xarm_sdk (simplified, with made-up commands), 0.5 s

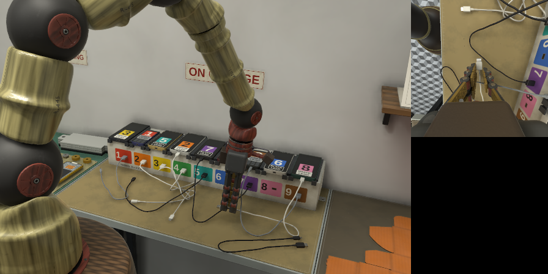R 499 -276 64, 1 10 -100, 100 1 1, 15. Base. Camera -448 -409 682, 89 20 -40, 23 -97 3
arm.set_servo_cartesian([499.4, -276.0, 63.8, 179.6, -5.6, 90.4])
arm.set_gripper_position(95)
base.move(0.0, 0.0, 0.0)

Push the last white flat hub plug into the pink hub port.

arm.set_servo_cartesian([542.3, -230.8, 156.2, 179.9, -6.5, 51.4])
arm.set_gripper_position(0)
base.move(0.1, 0.0, 0.0)
